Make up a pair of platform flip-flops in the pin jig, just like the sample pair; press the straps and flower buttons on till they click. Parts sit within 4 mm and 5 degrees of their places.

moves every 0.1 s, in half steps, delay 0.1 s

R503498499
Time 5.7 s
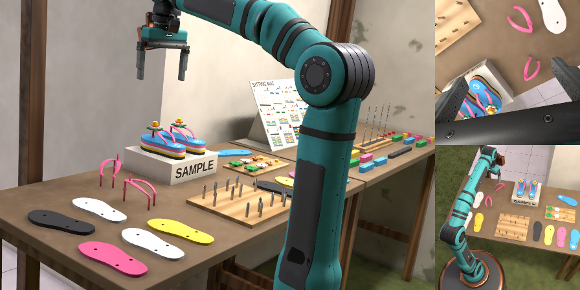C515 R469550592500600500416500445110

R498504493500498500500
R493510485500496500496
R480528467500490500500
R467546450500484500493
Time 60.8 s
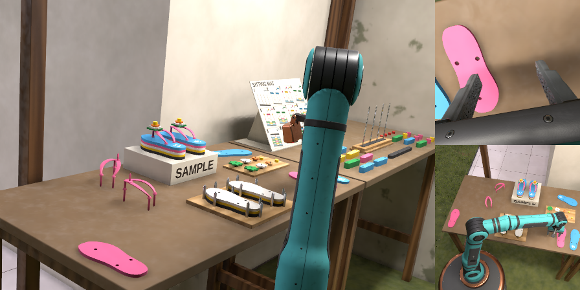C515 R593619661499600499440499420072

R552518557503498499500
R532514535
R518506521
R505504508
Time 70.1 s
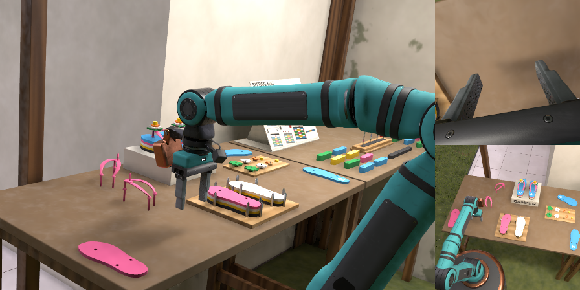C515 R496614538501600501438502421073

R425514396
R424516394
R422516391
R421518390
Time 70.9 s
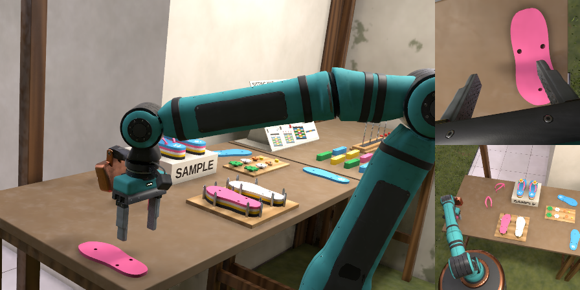C515 R470620502500600501438501421074

R474514465
R488508481
hold
hold
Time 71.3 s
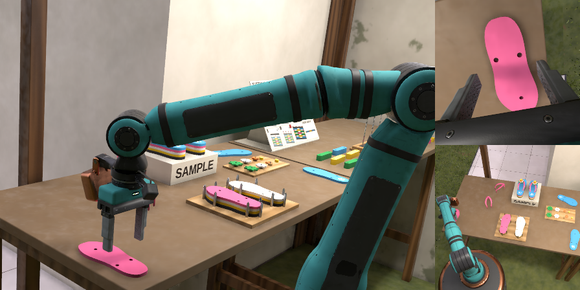C515 R466623496500600500438500421074

hold
hold
R501508498500502500500
R501518498500502500496
R501534498
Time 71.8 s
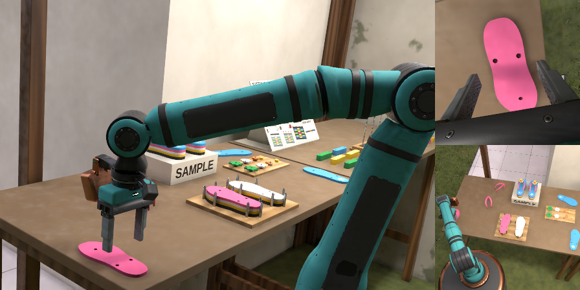C515 R466624496500600500438500422074

R501544498
R501544498500500500496
R501534498
R501520498500500500496
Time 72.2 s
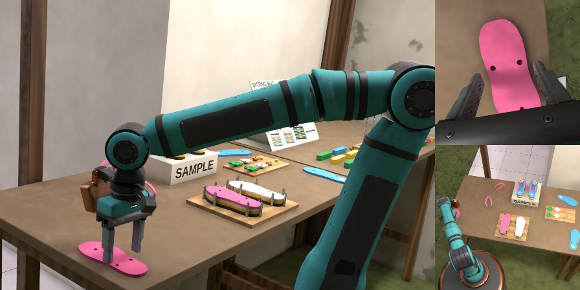C515 R465630496500600500437500422066

R503512499
R502504501500500500496
hold
R500498500500500500496
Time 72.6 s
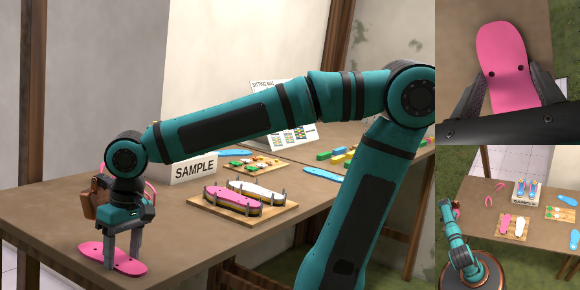C515 R465633496500600500437500422058

R501498498
R501498498502500501496
hold
R503498499500500500496
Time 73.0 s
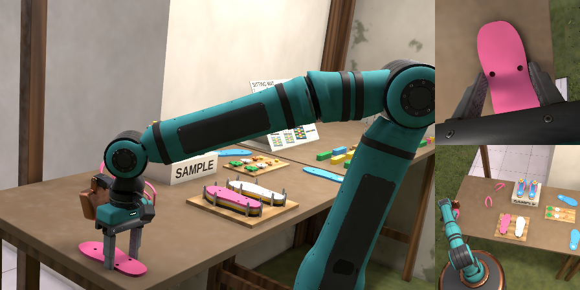C515 R465633496500600500437500422055

hold
R503498499500500500496
R503496499
R504484501500500500496
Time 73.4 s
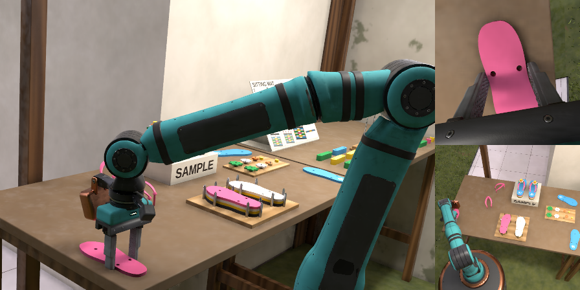C515 R465633496500600500437500422052

R507470509500500500506
R526456533500500500506
R547450559500500500506
R567450586500500500506
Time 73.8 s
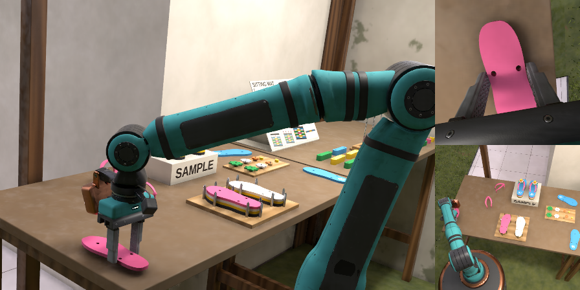C515 R467630497500600500437500422049

R577456600502500501506
R581466606503500499506
R582472608
R579478605503500499506
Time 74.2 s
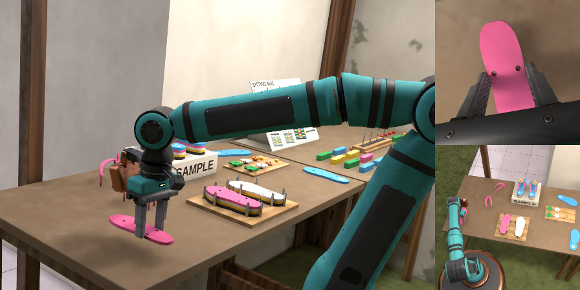C515 R479622514500600499437499422047

R578480603
R576482602503500499506
R578484603
R577486604
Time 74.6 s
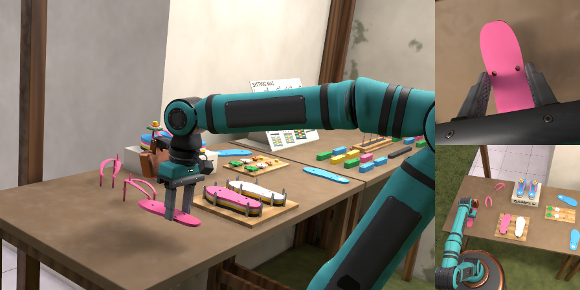C515 R492618532499600498437498422046

R578488603503498497506
R577488604
R579490605
R580490608503500499500
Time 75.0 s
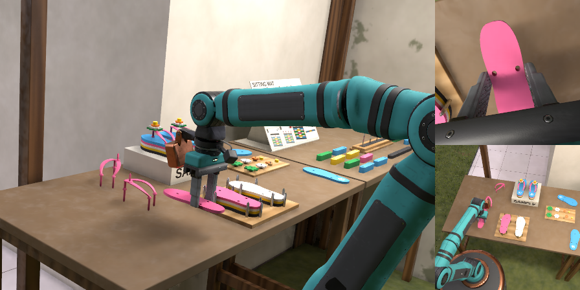C515 R506616550500600499438499422045

R583492611
R585494612
R584496613
R584498613
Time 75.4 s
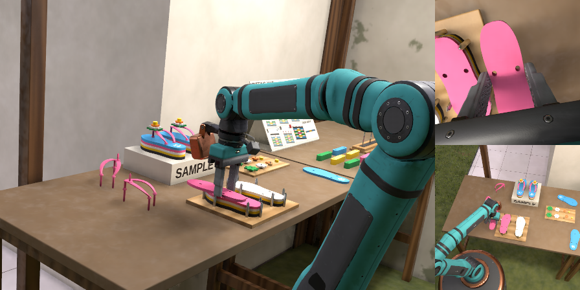C515 R519615569499600499438499422045

R586498614
R586500614501500496506
R584504613
R581508606
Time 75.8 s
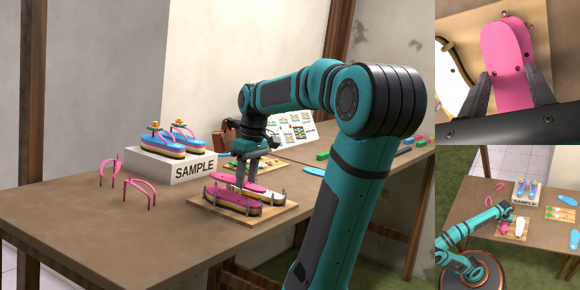C515 R536614591499600499438499422045

R567512590
R552512568
R534510542
R521506525
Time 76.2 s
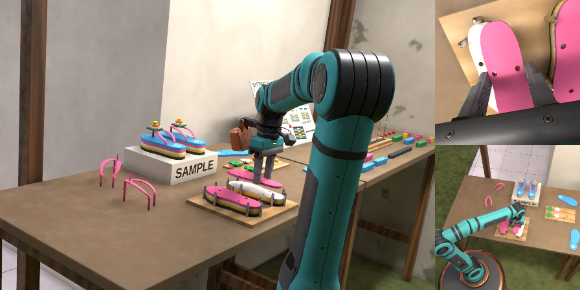C515 R546616605500600499438499422045

R509502510
hold
hold
hold
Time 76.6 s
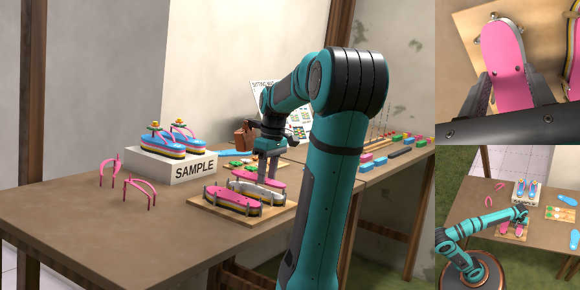C515 R549617609501600500438500422045

R501504498
R501510498
R501520498
R499526497
R499528497
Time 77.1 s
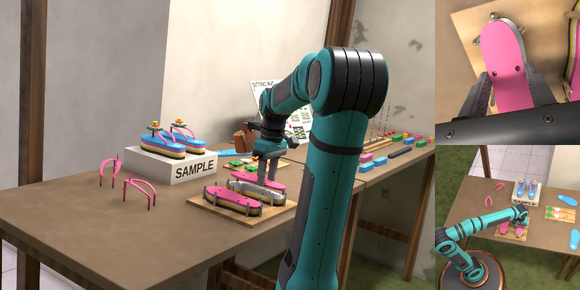C515 R549619609501600499438500422045

R499524497
R501516496
R501508498
hold
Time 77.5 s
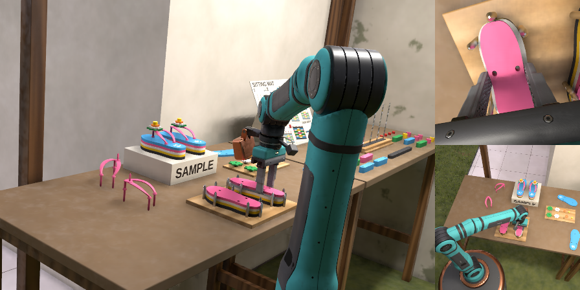C515 R549624608501600499438500422045

R501500498500500500523
hold
hold
hold
hold
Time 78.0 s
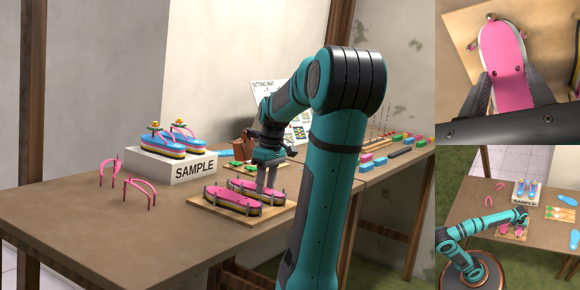C515 R549625608501600499438500422045

hold
hold
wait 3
R501484498
R503470503
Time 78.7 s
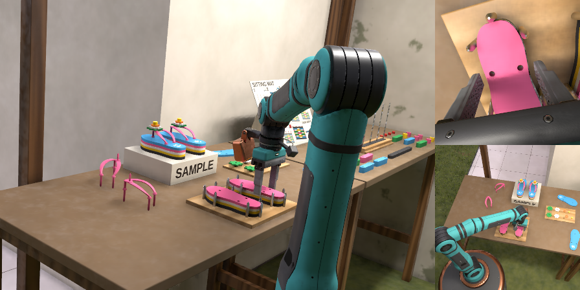C515 R549625608501600499438500422068

R520454522
R539448546502502501500
R561454571
R574466589500504500503
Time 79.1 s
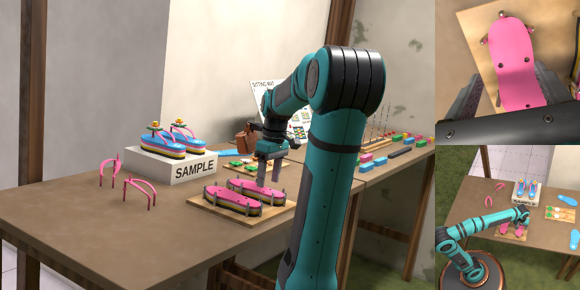C515 R552618612501600500438500422068

R584480596500504500500
R587488600500504500500
R587494600501504498500
R585498599501504498500
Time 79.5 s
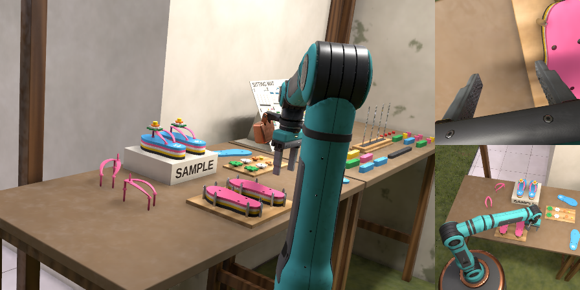C515 R565614628500600500436499423071

R585502601501504498500
R585502599501504498503
R585504599501504498500
R585508599503504499500
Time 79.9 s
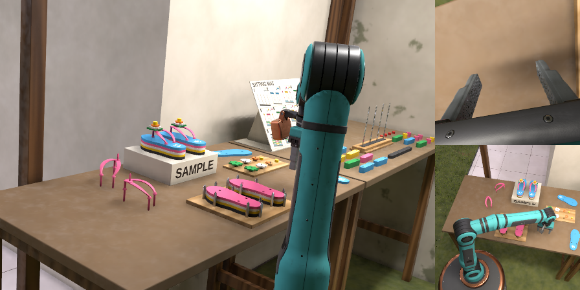C515 R580614646500600499434499425074

R583510600502504501500
R583512600502504501500
R584514598501504498500
R584516598501504498500
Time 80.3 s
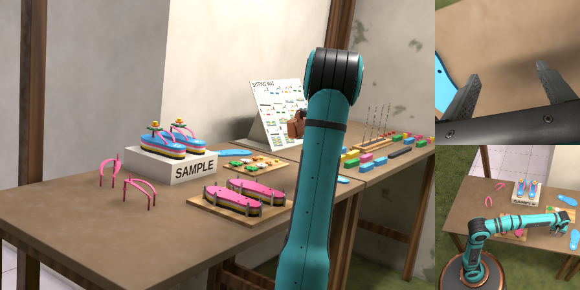C515 R595616664499600500432499427074

R584518596501504498500
R579520592
R568522578503504499500
R553518560
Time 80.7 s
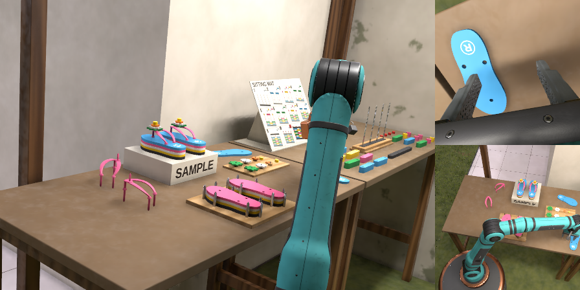C515 R610620682500600499430499428074

R533512538
R520508522
R508504507500500500500
hold
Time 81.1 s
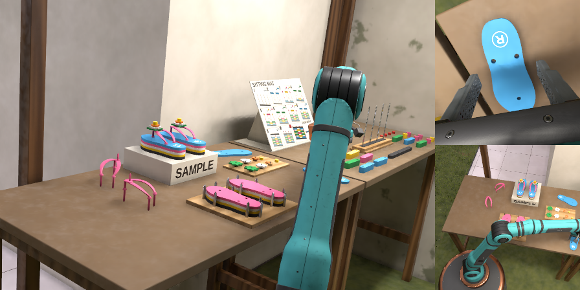C515 R618623691500600500429500429074

R501496498
hold
hold
hold
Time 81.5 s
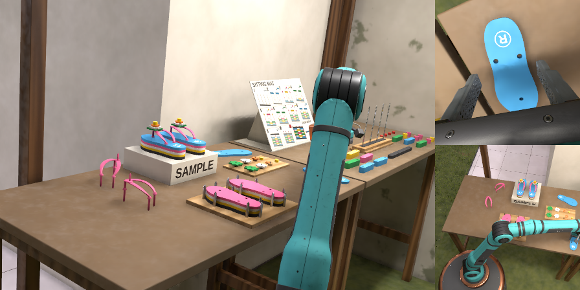C515 R618623691500600500429500429074

hold
R497496497
R497494497
hold
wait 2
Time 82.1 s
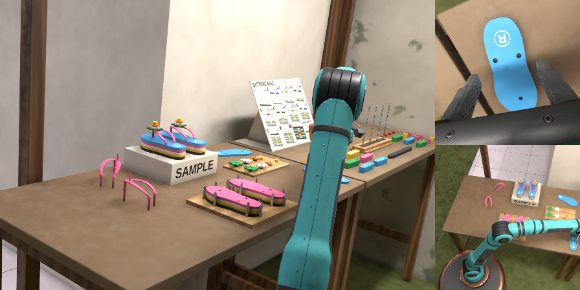C515 R618623691500600500429500429074

R499506497
R499518496500502500496
R499536496
R499544496500502500496
R499542497
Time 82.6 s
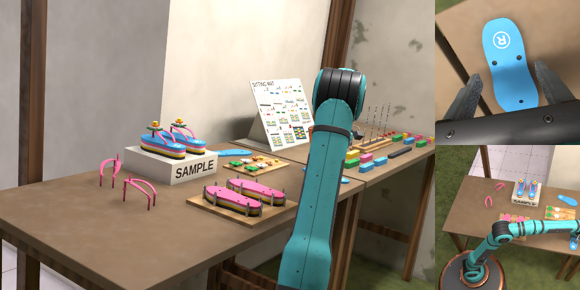C515 R618626691500600500429500430070

R499530497501500498496
R499518497
R499510497500500500496
hold
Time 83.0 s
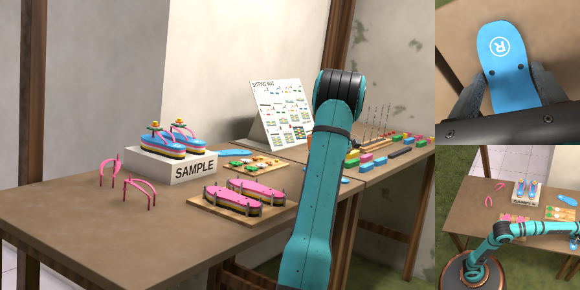C515 R618633691500600500429500430062

R501500498500500500496
hold
R501500498500500500496
hold
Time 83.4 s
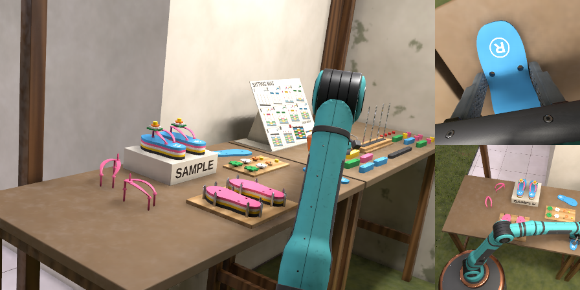C515 R618633691500600500429500430055

R499498497502500501496
R498486495
R493472491500500500496
R479454471500498500506
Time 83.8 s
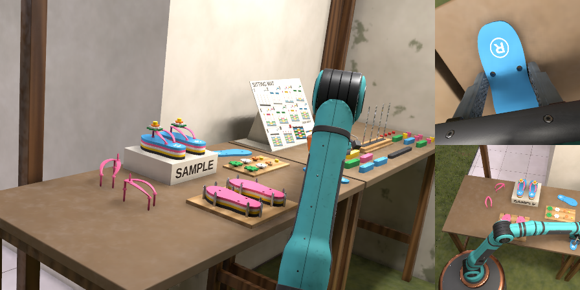C515 R617633691500600500429500430053

R459442449500498500506
R438442424500496500506
R424448409500496500506
R418460402500496500506
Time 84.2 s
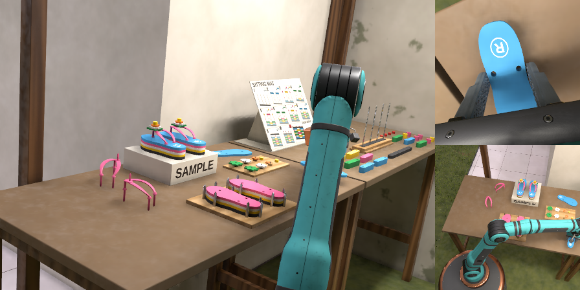C515 R612625684500600500429500429049

R417466400500496500506
R417470400500496500506
R415474399499496502506
R416478397499496502500
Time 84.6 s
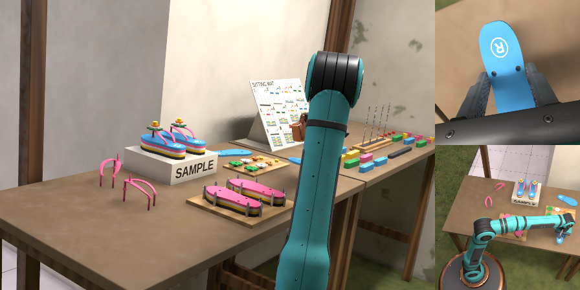C515 R597619667501600500431501427047

R416480397499496502506
R416482397498494499500
R416484397498494499506
R414488397
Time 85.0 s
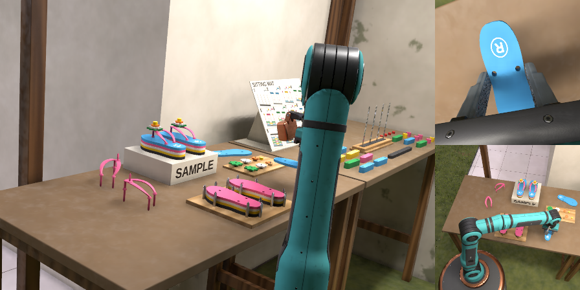C515 R583616649500600500433501425046

R416490397499496502500
R414494397499496502506
R416496397499496502500
R416500397499496502500
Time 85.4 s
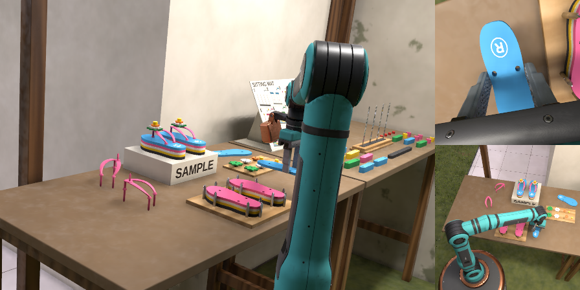C515 R566614629501600500436500423045

R418504402499496502500
R431508415499496502500
R445510433
R466510458500498500500
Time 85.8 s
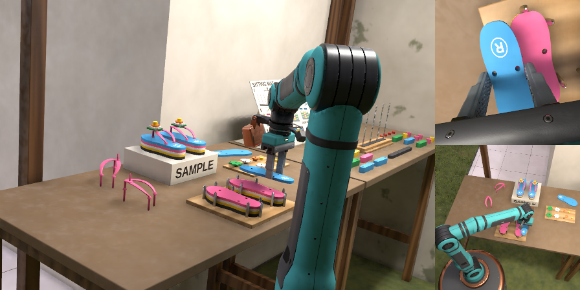C515 R554615614501600500438500422045

R479506475
R491504488
hold
hold
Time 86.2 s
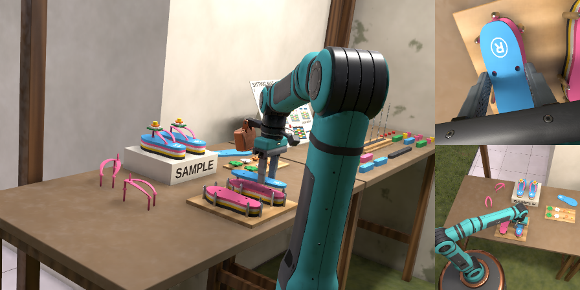C515 R549617608501600500438500421045

hold
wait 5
R501504498
R501510498500502500500
R501516498
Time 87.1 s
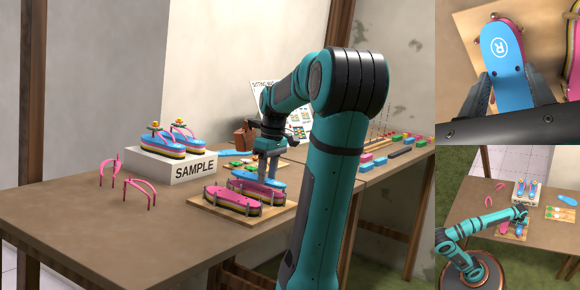C515 R549618608501600500438500421045

R501518498
R501520498502500501506
R501518498
R501512498
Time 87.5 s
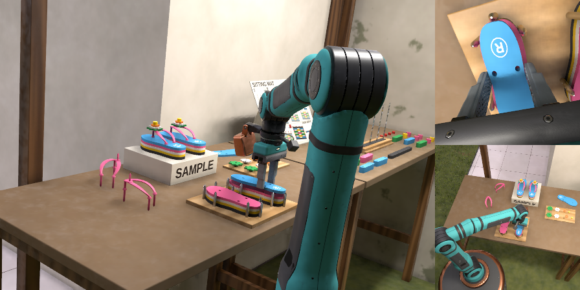C515 R549621608501600500438500422045

R501506498
hold
R501500498500500500523
hold
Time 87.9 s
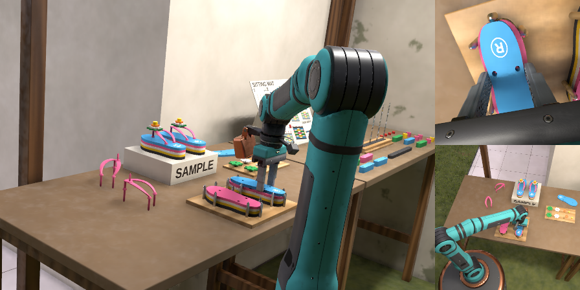C515 R549623608500600500438500422048

hold
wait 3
R501486498
R499472504500502500500
R493456525500512500500
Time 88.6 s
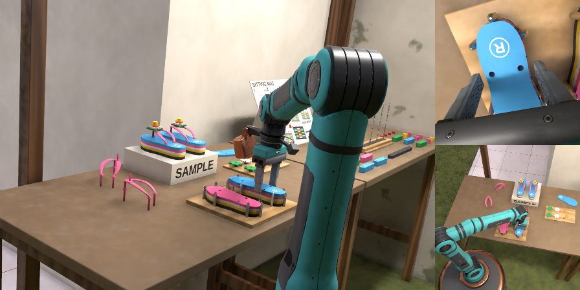C515 R549622608500600500438500422068

R487452553500524500500
R483458581500536500500
R481470595500542500500
R478482603500544500500
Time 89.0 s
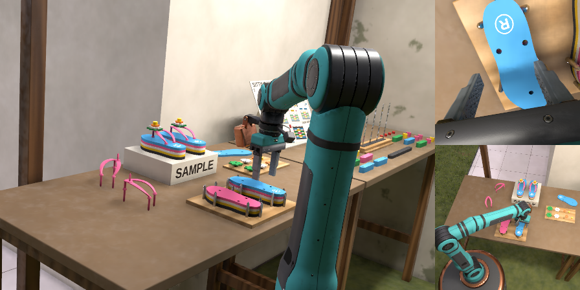C515 R547615616500600500429500430068

R477488604500544500503
R477492604500544500500
R478494603500546500500
R478498603502546501500
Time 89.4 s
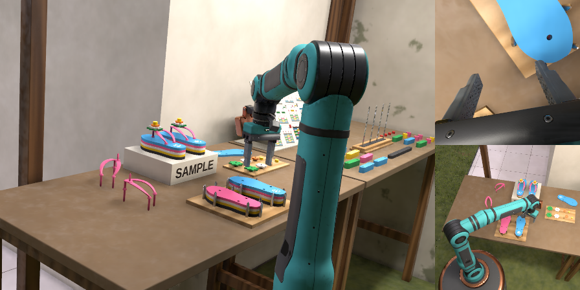C515 R543612635500600499413500451071

R478498603502546501500
R480500603502544501500
R478500603500544500500
R478504603500544500500
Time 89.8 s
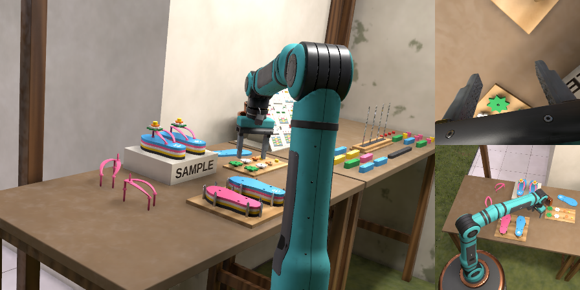C515 R539613656500600499402500481071

R478504603500544500503
R478504603502544501500
R478504603502544501500
R478506603503544499500
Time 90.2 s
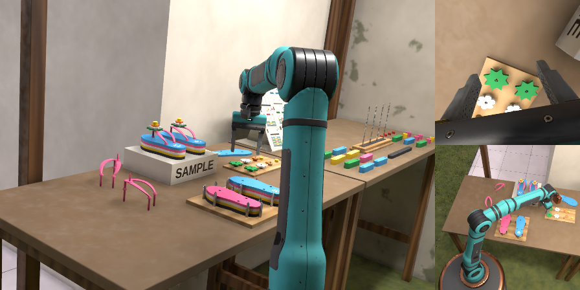C515 R536613672500600499400500505074

R478508603501546498500
R477510604500546500500
R475510604502544501500
R477510604502544501500
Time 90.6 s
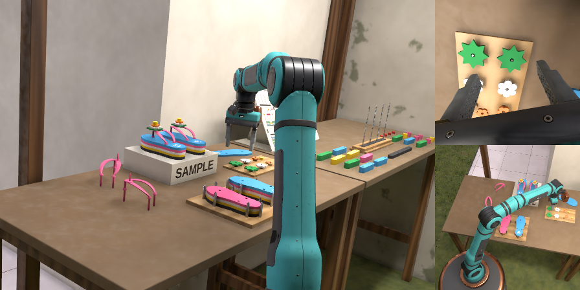C515 R532615691500600499405500533074

R476510602502544501500
R478512603500546500500
R478514603500544500500
R478516603500544500500
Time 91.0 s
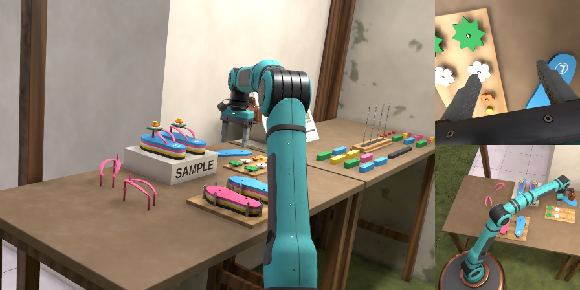C515 R527618712500600499420500560074

R479518599502542501500
R481518587502538501500
R486516569503532499500
R490510545501522498500
